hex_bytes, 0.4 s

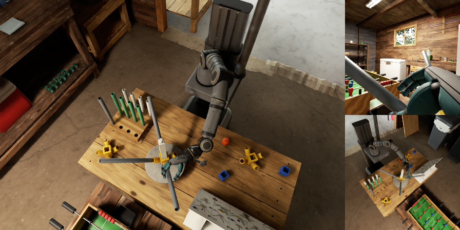R -42 993 253, -36 58 -73, -91 -39 14, 38, tips 9 14 104, 18 64 105, 3 64 106. Base. Camera 1918, -3 87 50, 100 3 0

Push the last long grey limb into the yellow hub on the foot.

84A7E869A8278087EC8AC800800800800800800800800800800800800
